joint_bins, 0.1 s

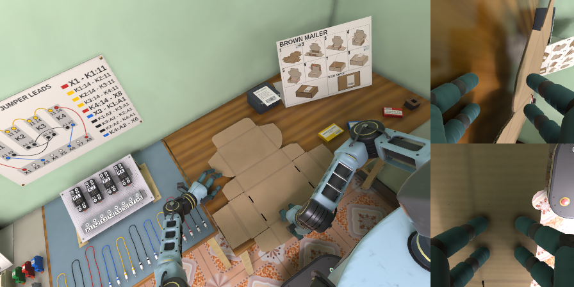R joints 65 11 -98 121 -135 98 110, 300 35 13, 30 0 -95, -95 0 -30, 27, tips 19 -22 131, 19 21 131, -19 21 131, -19 -22 131. L joints 61 51 -85 70 -21 44 -100, 587 175 43, 34 -86 -39, 15 -36 92, 48, tips 19 32 131, 19 -32 131, -19 -33 131, -19 32 131. Torso joints 659. Base. Camera 105 281 888, 59 -18 -79, -50 -85 -18

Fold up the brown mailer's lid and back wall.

128 128 128 128 128 128 128 65 128 128 128 128 128 128 128 128 128 128 128 128 128 123 127 130 126 122 131 110 128 128 128 128 128 128 128 128 128 128 128 128 128 128 128 128
